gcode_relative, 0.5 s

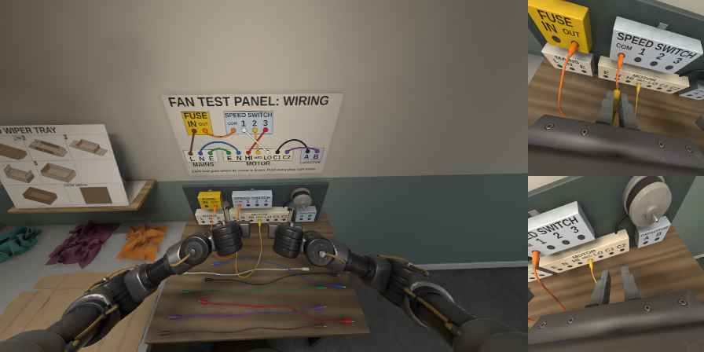R 538 -72 1054, 71 -3 -70, -6 -100 -1, 21. L 542 105 1055, 71 2 -71, 4 -100 0, 11. Base. Head 0 40. Camera 136 0 1642, 77 0 -64, 0 -100 0

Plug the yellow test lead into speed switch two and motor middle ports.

T1 G91 G1 X-4.2 Y-72.7 Z0.1 A0.1 B0.2 C-3.9 S20.5
T2 G91 G1 X52.8 Y-66.3 Z-10.2 A0.2 B-0.2 C-0.1 S0.4
